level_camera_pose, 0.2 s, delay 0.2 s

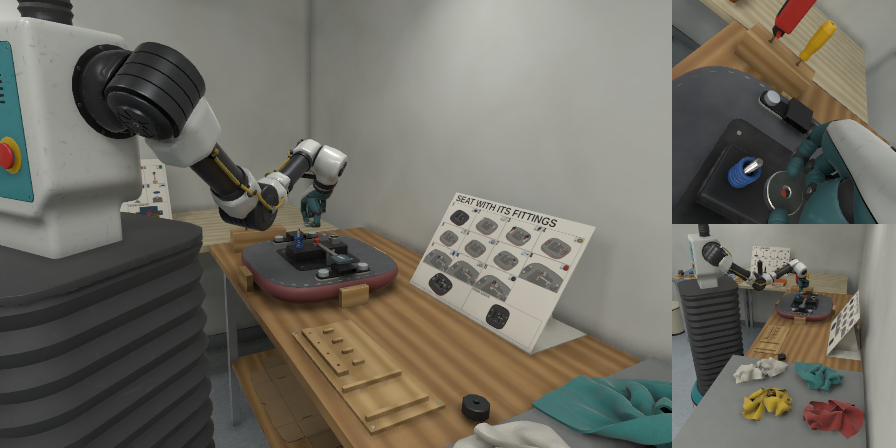R -68 328 1193, 0 100 -1, -41 0 91, 17, tips 17 25 107, 18 69 107, 6 45 63, -10 42 56, -22 42 51. Base. Camera 473, 0 26 97, 100 -2 0
R483582548500600499459500591017t500500500i500500500m500500500r500500500l500500500 B500500500

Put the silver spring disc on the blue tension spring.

R480581552500600500456500590002t502507497i500494499r500502500
